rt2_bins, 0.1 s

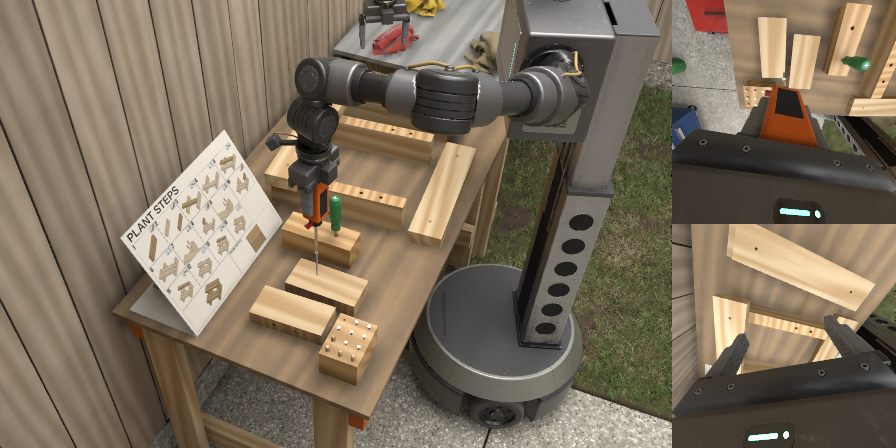R 431 -289 312, 0 0 -100, -97 -23 0, 106. L 540 438 358, 0 0 -100, -48 -88 0, 42. Base. Camera 403 1496 1338, 6 -71 -70, -100 -9 0

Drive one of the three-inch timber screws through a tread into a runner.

0 128 128 128 128 128 128 10 128 128 128 128 128 128 195 128 128 117
